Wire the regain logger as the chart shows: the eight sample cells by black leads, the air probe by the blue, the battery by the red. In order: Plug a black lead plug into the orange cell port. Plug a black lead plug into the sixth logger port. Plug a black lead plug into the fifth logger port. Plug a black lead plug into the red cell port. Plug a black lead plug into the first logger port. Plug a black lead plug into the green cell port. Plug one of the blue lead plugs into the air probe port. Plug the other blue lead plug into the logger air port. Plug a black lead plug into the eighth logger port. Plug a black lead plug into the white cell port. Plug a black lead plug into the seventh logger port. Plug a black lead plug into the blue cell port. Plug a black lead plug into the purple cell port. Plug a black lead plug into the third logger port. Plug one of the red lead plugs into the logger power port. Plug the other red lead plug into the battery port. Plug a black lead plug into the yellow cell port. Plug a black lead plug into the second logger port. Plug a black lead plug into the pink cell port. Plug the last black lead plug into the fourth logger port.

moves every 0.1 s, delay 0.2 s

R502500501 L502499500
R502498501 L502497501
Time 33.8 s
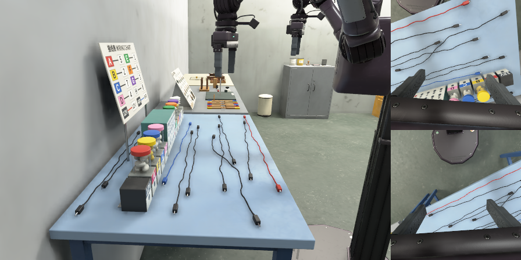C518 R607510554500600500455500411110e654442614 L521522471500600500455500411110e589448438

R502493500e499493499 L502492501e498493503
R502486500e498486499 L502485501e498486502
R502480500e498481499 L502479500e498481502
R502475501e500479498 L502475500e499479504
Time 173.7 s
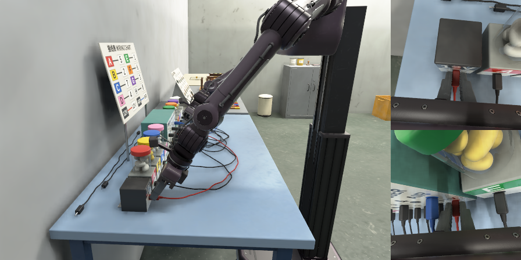C518 R474603563443569455505558582013e576523624 L465604420446584504507500600013e551486419

hold
hold
R502498500 L502498501
R504496501 L504495500
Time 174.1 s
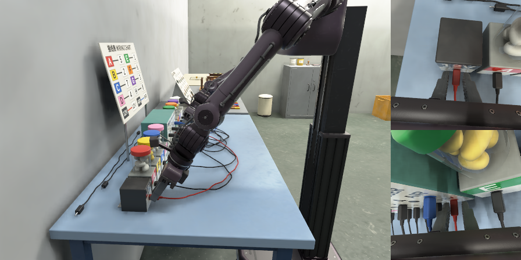C518 R475603563443569455505558582020e577523625 L465604420446584504507500600025e552486419

R508493504 L507489501
R514488510 L512480505
R519483517501500501500 L516472509
R521480522502500500500 L517468517
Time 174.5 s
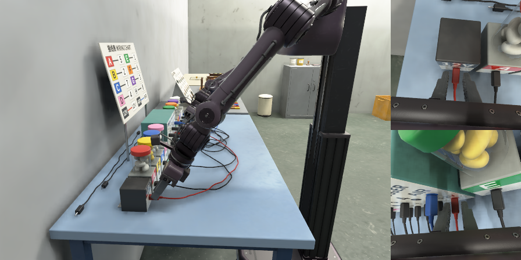C518 R477601564443569455506557582019e580522629 L467601421446584504507500600025e555482415

R519477524504500500500 L514466526e514479488
R515473522507500500500 L511466533
R511469520509500499500 L511467536
R508465518511500499500 L511467537
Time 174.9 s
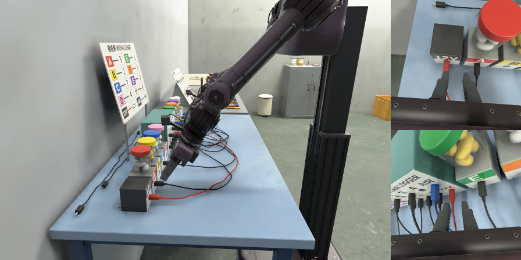C518 R486592573443571459505553585020e587515640 L474587429446584504506500600025e563473409

R508463516512500499500 L511466537500500499500
R508462516513500499500 L511466538
R509462517513500498500 L511466538
R508462517513500498500 L511467537
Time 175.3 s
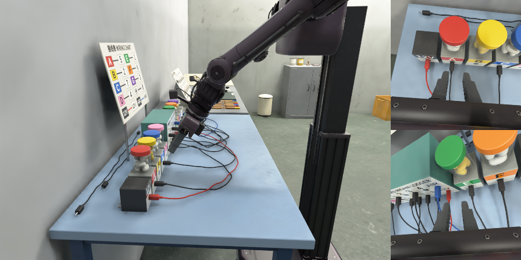C518 R489576581444578472506538592020e588506648 L479572446446584503506500600025e567469406

R507463517513500499500 L511467538
R507463517513500499500 L511467538e486491505
R508463516513500498500 L511467536
R507466515511500498500 L509471532500500499500
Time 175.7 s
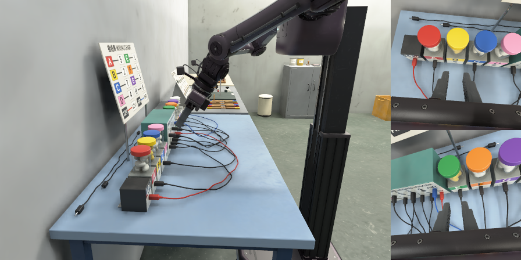C518 R493559588445583488507518598020e585500651 L484557463446584504507500600025e565466407

R505472512509500499500 L508476527
R504480508507500499500e484493498 L506483519
R503488505504500499500e487492499 L504490511
R502494502e493496499 L503495505
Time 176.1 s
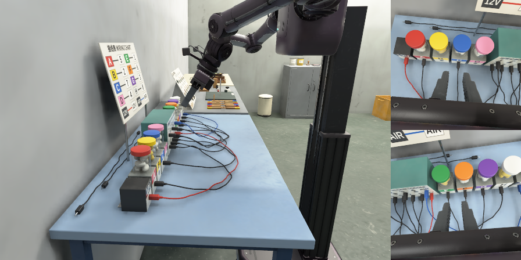C518 R495546594446584501506503600020e579496651 L487545476447585504507500600025e559463410

R502498500501500500500
hold
hold
L501500500
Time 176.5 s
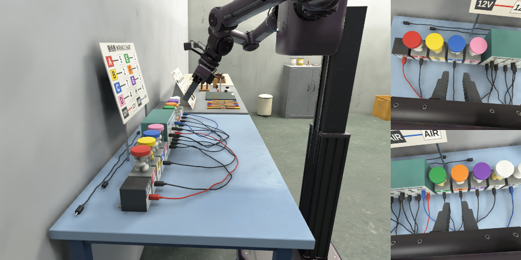C518 R496544595447585504506500600020e578495651 L488543478447585504506500600025e558462411

hold
hold
R501499499 L501500501
hold
L501500500
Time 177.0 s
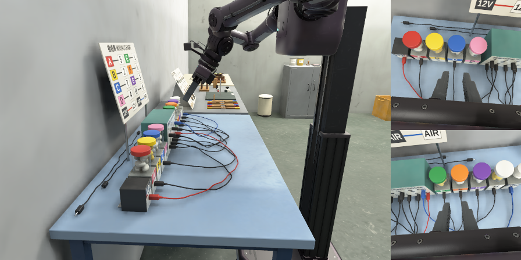C518 R496544595447585504506500600020e577495651 L488544478447585504507500600025e557462411

hold
hold
B500502497
B502507488
B504515475
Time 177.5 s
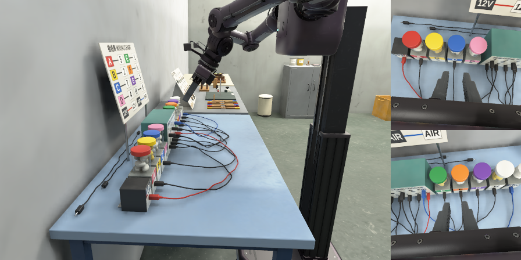C518 R496544595447585504507500600020e578495650 L488544478447585504507500600025e557462411

B505523462
B507530451
B509535442
R501499498 B511539435
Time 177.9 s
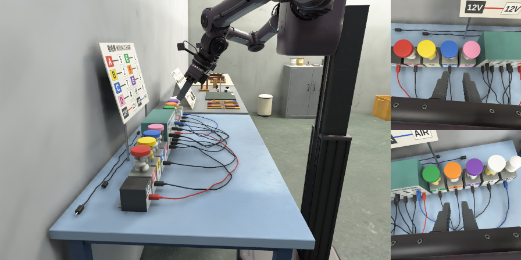C518 R501544599448585509518500598020e588495645 L480544484448585509518500598025e541462409

B512542430
B512543427
B512542427
B511541430
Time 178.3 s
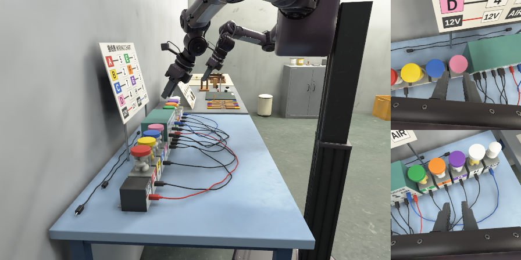C518 R511544604451585521538500592020e606495631 L465544496451585521538500592025e510462410

B510539435
B509535442
B508529451
B506522462
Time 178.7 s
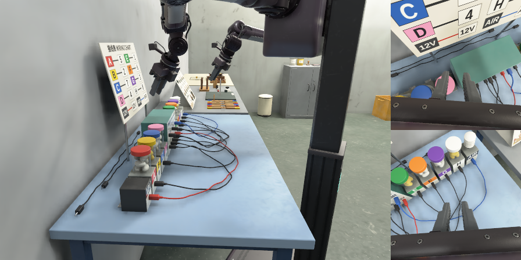C518 R521544607456585530556500583020e620495614 L455544510456585530556500583025e481462418

B504515473
B502508486
hold
hold
